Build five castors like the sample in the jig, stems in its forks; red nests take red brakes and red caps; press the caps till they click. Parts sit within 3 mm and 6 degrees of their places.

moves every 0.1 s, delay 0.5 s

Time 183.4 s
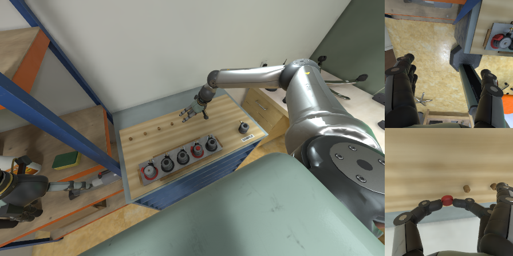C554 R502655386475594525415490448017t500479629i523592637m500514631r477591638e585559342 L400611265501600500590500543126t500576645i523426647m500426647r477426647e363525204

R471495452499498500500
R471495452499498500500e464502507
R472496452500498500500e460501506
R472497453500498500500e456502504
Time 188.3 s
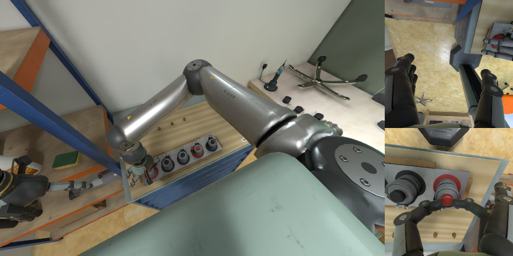C554 R448657301493600505419498441016t500480629i523587641m500513630r477587640e507556336 L400611265501600500590500543126t500576645i523426647m500426647r477426647e364525204

Rt500508498m500489496r500498501
R502504499t500503500i500501500m500496499r500501500
R502501499t500499500m500499500r500502499
R502500499m500501500
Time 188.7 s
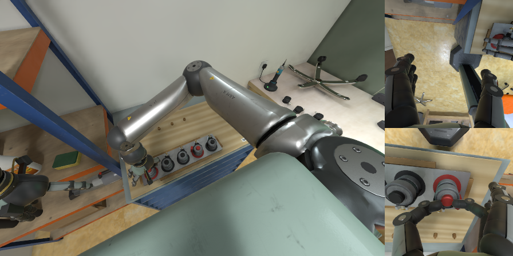C554 R448657301493600506419498441017t500479627i523580644m500513629r477580644e507556336 L400612265501600500590500543126t500576645i523426647m500426647r477426647e364525204

Rt500498500
Rm500502500
Rt500496500m500504500
R501498499t500493501i500507496m500511501r500507496
R501496500t500490502i500512493m500513501r500513492
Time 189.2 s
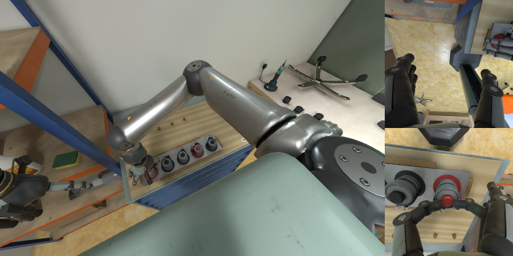C554 R448657301494600505419498441017t500479628i523580645m500513629r477580644e507556336 L400611265501600500590500543126t500576645i523426647m500426647r477426647e364525204

R501493500t500489503i500514492m500514501r500514492
R501488500t500488508i500513491m500512505r500513491
R502479501t500490510i500510492m500511509r500510492e500479502
R503470504t500495506i500508493e503465502
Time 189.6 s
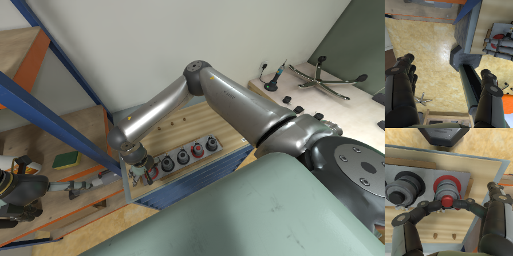C554 R449657300494600505419498441022t500476627i523580644m500516629r477581644e507556336 L400611265501600500590500543126t500576645i523426647m500426647r477426647e364525204

R505461512t500499502r500504496e510462504
R506457520m500501501e517464506
R507461525e519461504
R508469527r500501499e519468503
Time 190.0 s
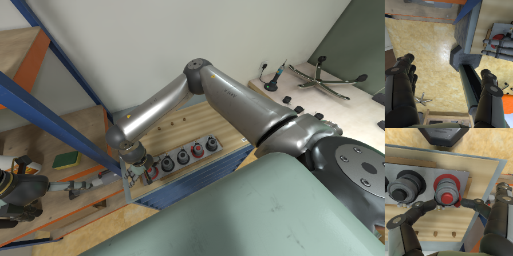C554 R449653300493600505419498441051t500464633i523596635m500532633r477597634e508551336 L400611265501600500590500543126t500576645i523426647m500426647r477426647e364525204

R506479523t500499499e515482503
R504490515i500501500
R503497507
hold
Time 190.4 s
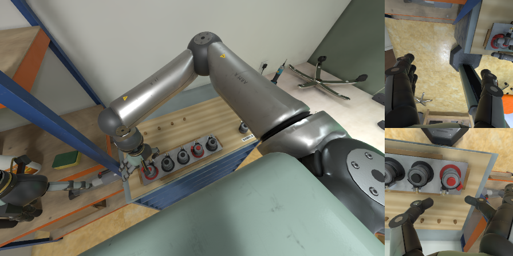C554 R450636307493600505419497441060t500461638i523602630m500538639r477602629e514534338 L400611265501600500590499543126t500576645i523426647m500426647r477426647e364525204

hold
hold
hold
hold
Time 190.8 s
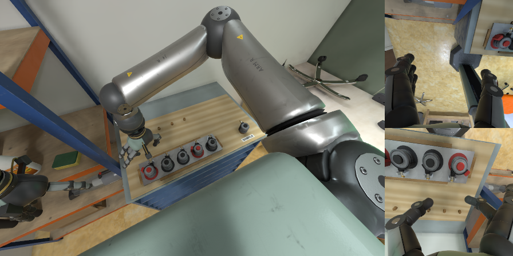C554 R452629316493600505419497441060t500460637i523603629m500538639r477602629e519529339 L400611265501600500590500543126t500576645i523426647m500426647r477426647e364525204

hold
hold
hold
hold
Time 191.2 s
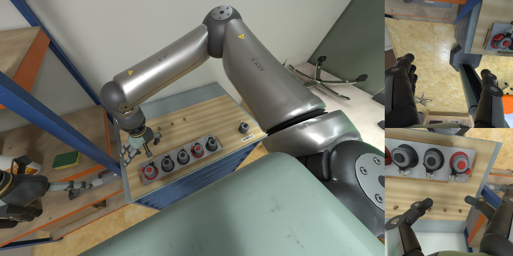C554 R452629316493600505419498441060t500460637i523603629m500538639r477602629e519529340 L400611265501600500590500543126t500576645i523426647m500426647r477426647e364525204

hold
hold
hold
hold
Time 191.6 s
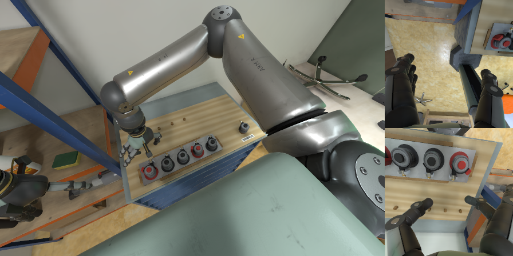C554 R452629316493600505419498441060t500460637i523603629m500538639r477602629e519529340 L400611265501600500590500543126t500576645i523426647m500426647r477426647e364525204

done
